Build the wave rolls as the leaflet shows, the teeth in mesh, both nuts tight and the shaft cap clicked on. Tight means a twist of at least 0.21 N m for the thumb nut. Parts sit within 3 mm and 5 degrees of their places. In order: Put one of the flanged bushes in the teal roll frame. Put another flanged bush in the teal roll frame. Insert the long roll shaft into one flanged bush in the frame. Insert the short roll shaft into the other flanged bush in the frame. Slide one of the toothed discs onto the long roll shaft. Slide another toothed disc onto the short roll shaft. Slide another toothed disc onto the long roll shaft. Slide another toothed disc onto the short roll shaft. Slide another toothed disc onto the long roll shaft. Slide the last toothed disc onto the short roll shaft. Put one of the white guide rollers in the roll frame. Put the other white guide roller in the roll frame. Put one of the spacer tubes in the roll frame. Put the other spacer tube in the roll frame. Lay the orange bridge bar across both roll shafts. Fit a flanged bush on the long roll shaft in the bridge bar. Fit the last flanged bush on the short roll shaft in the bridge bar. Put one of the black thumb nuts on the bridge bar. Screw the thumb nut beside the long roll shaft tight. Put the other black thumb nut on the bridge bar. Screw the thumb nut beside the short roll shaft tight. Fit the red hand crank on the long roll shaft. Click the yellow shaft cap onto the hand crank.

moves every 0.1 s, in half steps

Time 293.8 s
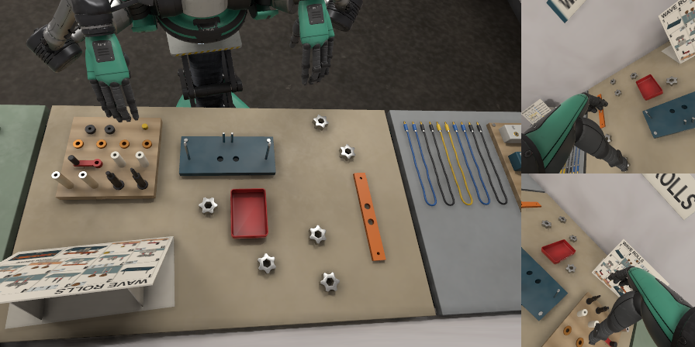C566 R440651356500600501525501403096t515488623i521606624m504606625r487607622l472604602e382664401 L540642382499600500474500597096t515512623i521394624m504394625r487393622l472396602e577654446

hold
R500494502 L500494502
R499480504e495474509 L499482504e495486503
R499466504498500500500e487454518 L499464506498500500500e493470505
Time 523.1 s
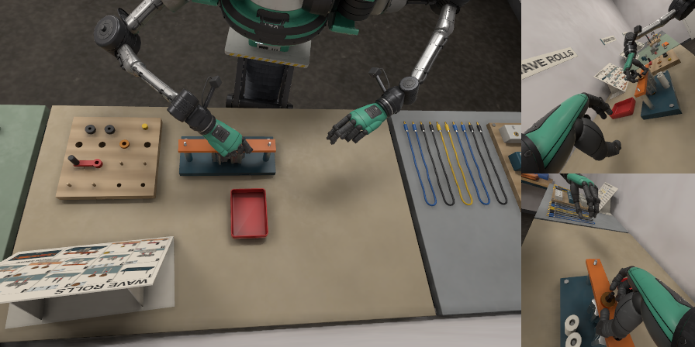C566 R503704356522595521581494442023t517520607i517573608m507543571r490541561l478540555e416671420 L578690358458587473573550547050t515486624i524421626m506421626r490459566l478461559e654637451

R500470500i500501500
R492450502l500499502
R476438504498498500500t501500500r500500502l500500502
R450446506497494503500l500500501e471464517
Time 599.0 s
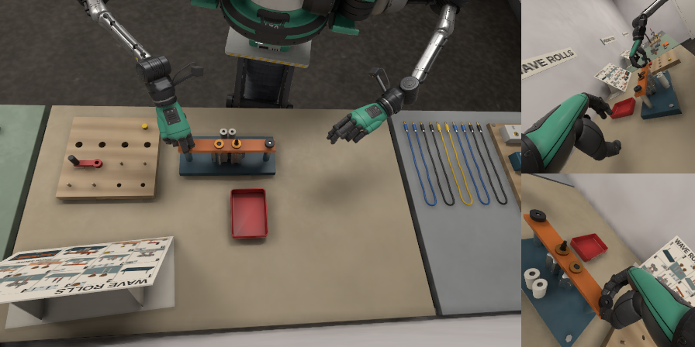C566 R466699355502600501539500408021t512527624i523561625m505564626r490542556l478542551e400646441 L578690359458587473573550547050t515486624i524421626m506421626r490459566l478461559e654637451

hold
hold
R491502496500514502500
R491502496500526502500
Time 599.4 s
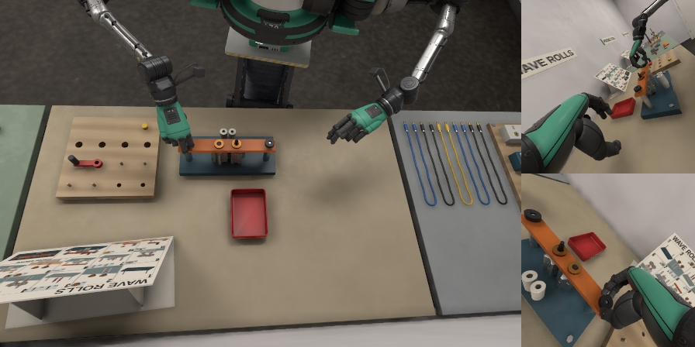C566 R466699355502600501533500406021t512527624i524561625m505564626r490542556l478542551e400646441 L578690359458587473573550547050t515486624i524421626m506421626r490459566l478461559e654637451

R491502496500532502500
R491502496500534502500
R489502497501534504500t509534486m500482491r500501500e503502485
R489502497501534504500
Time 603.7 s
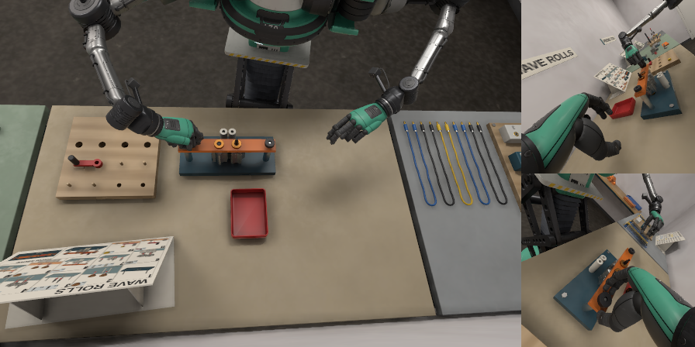C566 R465699354501600500595499532038t515520624i524573625m506573626r490540566l479539559e408653420 L578690358458587473573550547050t515486624i524421626m506421626r490459566l478461559e654637451

R500498500502444500500
hold
hold
hold
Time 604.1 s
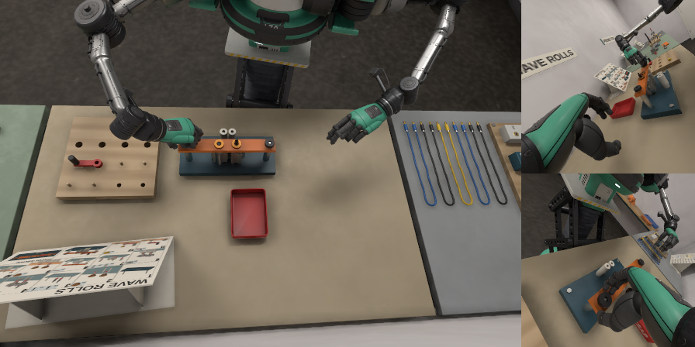C566 R465699354501600501589498546038t515520624i524573625m506573626r490540566l479539559e412654414 L578690358458587473573550547050t515486624i524421626m506421626r490459566l478461559e654637451

hold
hold
R502500501t500504500i500496500m500495500
R503500505i500495500m500494500
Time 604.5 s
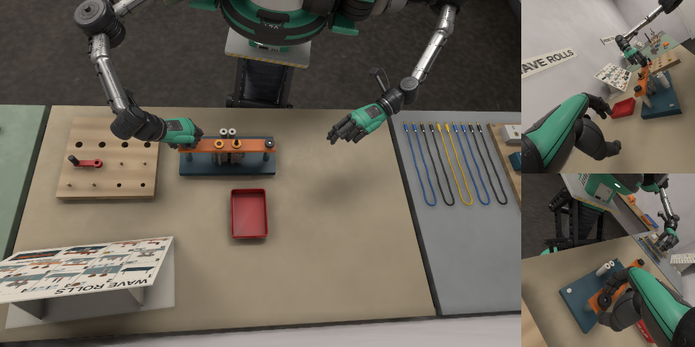C566 R465699354501600501589499546034t515522624i524571625m506571626r490540566l479539559e412654414 L578690358458587473573550547050t515486624i524421626m506421626r490459566l478461559e654637451

Rt500504500i500495500m500494500
R500500502500502500500t500504500i500495500m500494500
R500500500500518500500t500504500i500495500m500494500
R500500498500536500500t500504500i500495500m500499499
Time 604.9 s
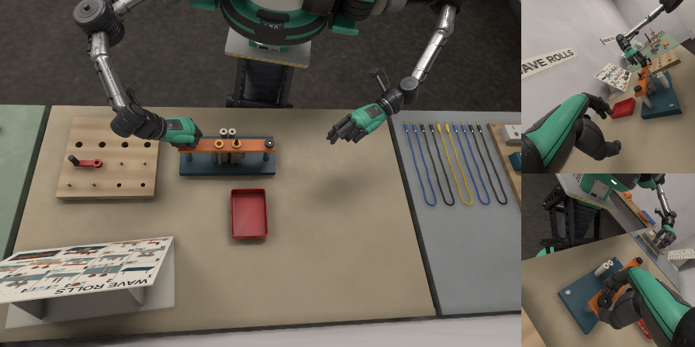C566 R465699355501600501592499539025t515525624i524565626m506565626r490540566l479539559e411654416 L578690358458587473573550547050t515486624i524421626m506421626r490459566l478461559e654637451

R500498500500544500500t500499500i500495500m500500499e478488534
R500500500500546500500t501506499i499496499m500494498
R500500500500546500500t503518495i498492497m500488496r500500497l500501498
R500500498500546500500t504527491i497489495m499485494l501500497
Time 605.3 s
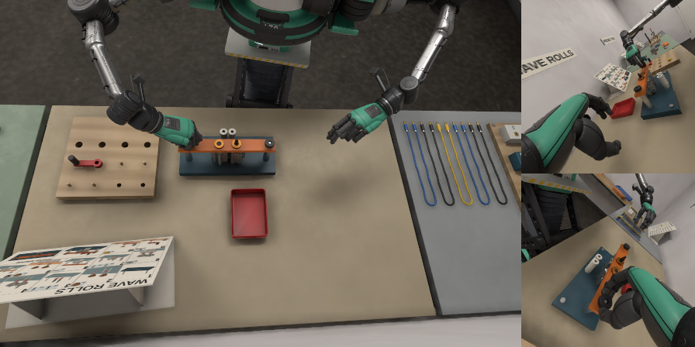C566 R465699355501600501600499507023t513526624i524563625m507565626r490540565l479539558e407652423 L578690359458587473573550547050t515486624i524421626m506421626r490459566l478461559e654637452

R499500496500546500500t505529489i498487495m499484493r500500497l501500497
R499498496500546500500t506531488i498486495m499482492r500500497l501501497
R499498496500548500500t508532487r500500497l501500498
R501498496500546500500m499481492r500500497l500500498
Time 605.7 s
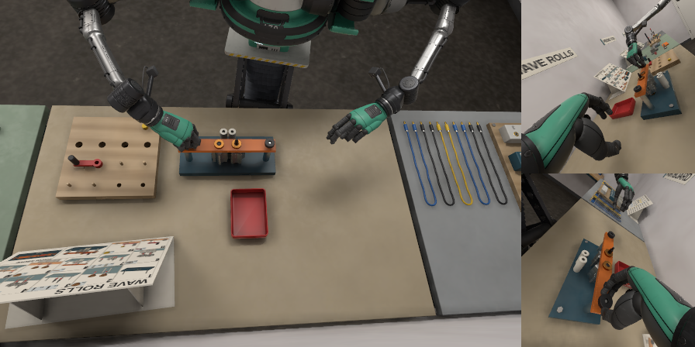C566 R465699355501600502597500474020t509529623i525561624m508565626r490540561l479540555e403650430 L578690359458587473573550547050t515486624i524421626m506421626r490459566l478461559e654637452

R501498496500534500500t512531488r500500497l500500498
R499498496498524500500
R499498496498518500500t515531487m497480491r500501497l500501498
R499498494500516500500
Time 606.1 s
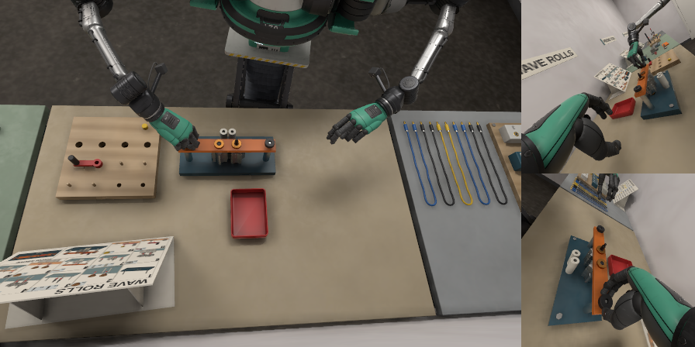C566 R465699355501600501591499459019t508529623i525561624m507565626r490541558l479540553e402648434 L578690359458587473573550547050t515486624i524421626m506421626r490459566l478461559e654637452

R499498494500516500500t516532487
R499498496500518500500t517532487i496487495m499481491r499501499l500501499
R499498496500518502500
R499500496500518502500
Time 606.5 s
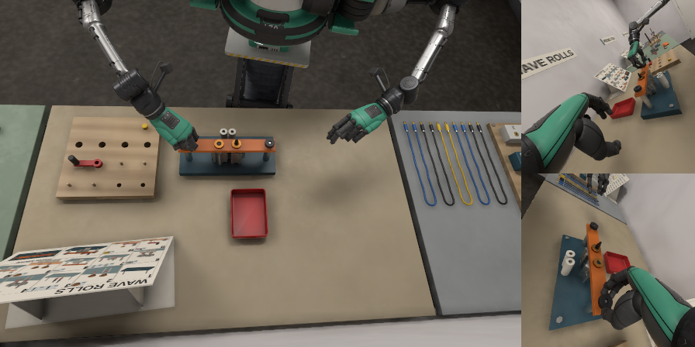C566 R465699355501600502586500449019t509528623i525561624m505564625r490542557l478541551e401648436 L578690359458587473573550547050t515486624i524421626m506421626r490459566l478461559e654637452

R500500500500498500500t517532487r500501499l500501499
hold
hold
Rt516533486i496486495m501482492r500501500
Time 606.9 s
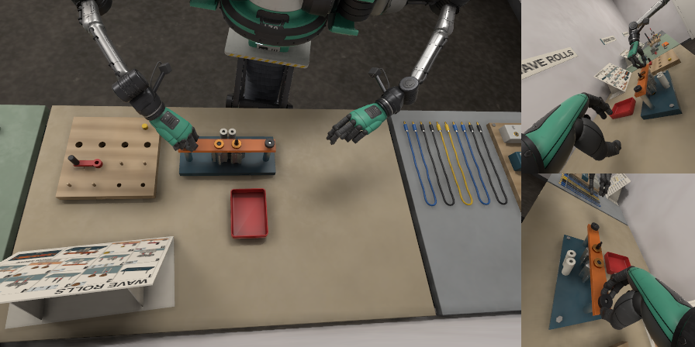C566 R465699355501600502588500452020t511528624i525561625m505564625r490542556l478542551e401648436 L578690358458587473573550547050t515486624i524421626m506421626r490459566l478461559e654637451

hold
Rt513529489i497488495m500485493
Rt506512497i499494498m499493497
R500498500t499500500i501500500m499500500r500499500
Rt500499500i500501500m499501500
Rt500499500i500502500m499501500
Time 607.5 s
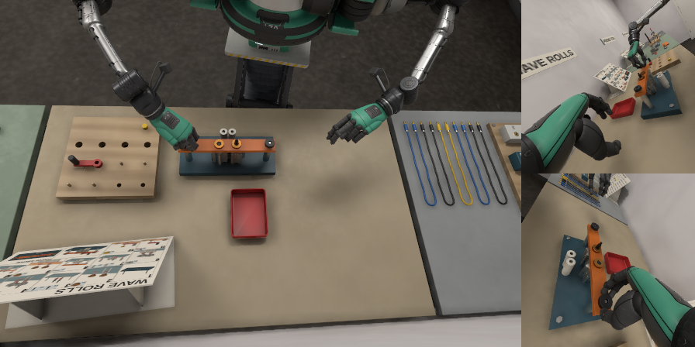C566 R465699355501600502587500451024t510526624i525563625m505566626r490542556l478542551e401648436 L578690358458587473573550547050t515486624i524421626m506421626r490459566l478461559e654637452

R500498500500502500500t501498500i500502500m500502500
Rt501496500i500504500m500504500
Rt503494500i499508500m501506499r500499502l500499501
R500500500t503496500r500498506l501498505
